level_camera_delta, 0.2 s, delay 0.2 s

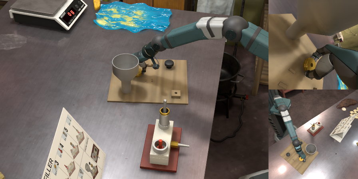R -6 1305 1655, 5 96 28, -99 0 16, 43, tips 15 17 124, 24 76 125, 7 76 125. Base. Camera 1334, -1 65 76, 100 1 0

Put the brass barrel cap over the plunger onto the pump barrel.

R500483500500501501485t501516497i499491498m500492498 B500500500
